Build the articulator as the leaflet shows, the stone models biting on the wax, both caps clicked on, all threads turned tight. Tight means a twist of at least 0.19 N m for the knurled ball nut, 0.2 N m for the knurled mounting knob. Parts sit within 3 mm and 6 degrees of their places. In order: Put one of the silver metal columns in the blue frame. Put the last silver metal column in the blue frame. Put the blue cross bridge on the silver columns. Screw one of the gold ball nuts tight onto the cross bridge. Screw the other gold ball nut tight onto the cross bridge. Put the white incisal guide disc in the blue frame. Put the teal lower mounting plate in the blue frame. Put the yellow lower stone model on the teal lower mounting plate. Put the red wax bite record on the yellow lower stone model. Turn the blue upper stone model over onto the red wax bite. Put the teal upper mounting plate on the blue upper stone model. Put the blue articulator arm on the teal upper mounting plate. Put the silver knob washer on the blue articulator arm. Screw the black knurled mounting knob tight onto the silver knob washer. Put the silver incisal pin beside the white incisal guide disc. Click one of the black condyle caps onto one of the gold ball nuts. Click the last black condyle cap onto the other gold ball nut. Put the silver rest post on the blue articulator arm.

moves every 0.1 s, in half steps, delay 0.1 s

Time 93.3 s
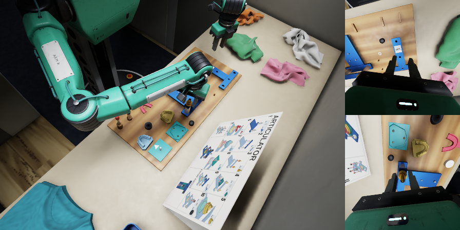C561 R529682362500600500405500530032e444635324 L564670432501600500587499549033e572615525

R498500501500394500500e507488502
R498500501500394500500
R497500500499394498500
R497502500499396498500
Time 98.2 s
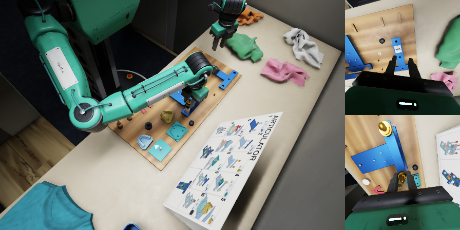C561 R529682362499600500568500427024e445648327 L564670432501600500587499549033e572615525

hold
hold
R498502501500492500500
R498502501499456498500e499486496
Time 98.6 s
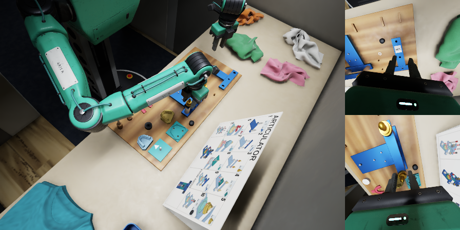C561 R529682362499600500569500427032e445648327 L564670432501600500587499549033e572615525

R498502501499418498500
R497500500500398500500
R497500500500394500500
R498500501500394500500
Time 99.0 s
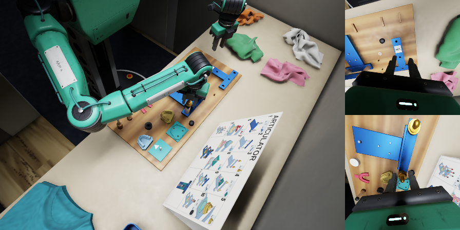C561 R529682362500600499598500479032e445645326 L564670432501600500587499549033e572615525

R498500501500396500500e502480496
R498500501500396500500
R497500500500396500500
R497502500500396500500
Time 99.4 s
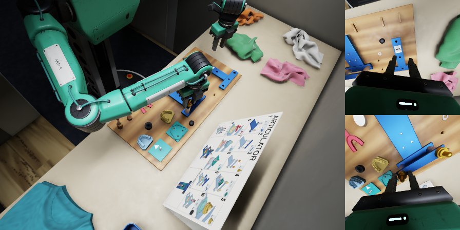C561 R529682362500600500584500554032e445642325 L564670432501600500587499549033e572615525

R497502500500394500500e500484497
R498500501500394500500
R498500501500396500500
R498502501500396500500
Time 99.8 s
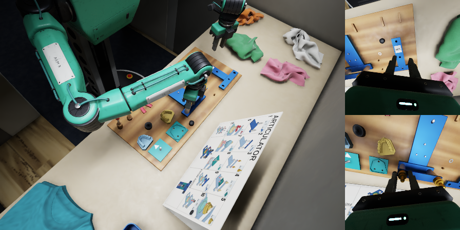C561 R529682362500600500530500595032e444639324 L564670432501600500587499549033e572615525

R497500500500394500500e502486499
R497500500499394498500
R497500500499394498500
R497502500500394500500
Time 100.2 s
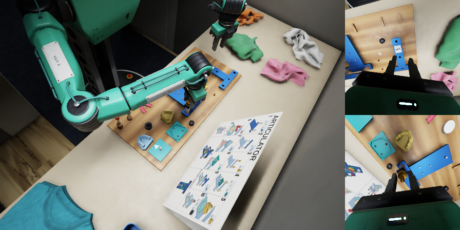C561 R529682362500600500445500584032e444637324 L564670432501600500587499549033e572615525

R498500501500396500500e502486499
R498502501499396498500
R498500501499394498500
R497500500500394500500
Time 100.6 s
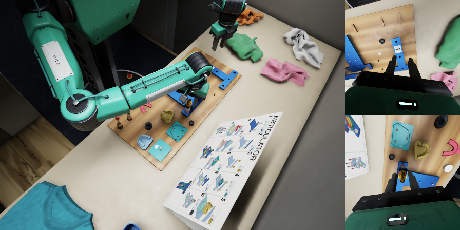C561 R529682362500600500402500521032e444635324 L564670432501600500587499549033e572615525

R498500501500394500500
R498502501500394500500e503488500
R498502501499394498500
R497500500499394498500
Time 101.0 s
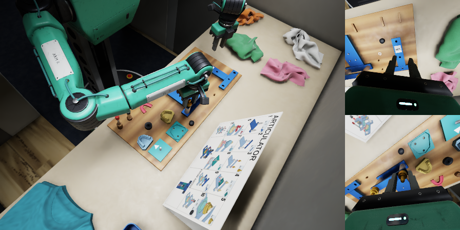C561 R529682362499600500416500446032e444634324 L564670432501600500587499549033e572615525

R497500500500394500500
R497500500500396500500e503488500
R498502501500402500500
R498500501500438500500
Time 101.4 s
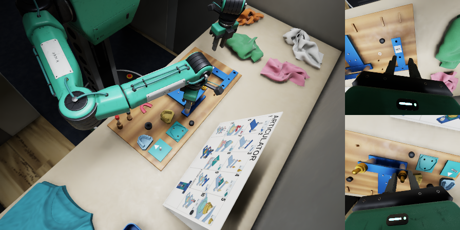C561 R529682362500600500479500402032e444632323 L564670432501600500587499549033e572615525

R498502501500478500500
hold
R497502500500500500468
hold
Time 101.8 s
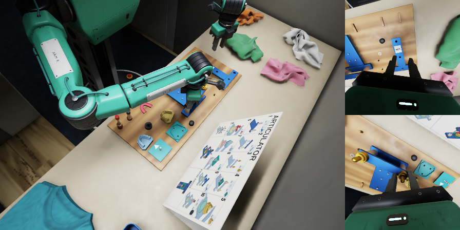C561 R529682362499600500497500400032e445631323 L564670432501600500587499549033e572615525

hold
hold
R497500500499504498500
R497502500499516498500
R497502500500534500500
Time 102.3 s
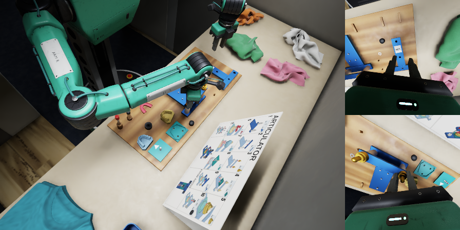C561 R529682362500600500496500400024e444631323 L564670432501600500587499549033e572615525

R497502500500566500500
R498502501500596500500
R498502501500608500500e501504502
R498502501500610500500
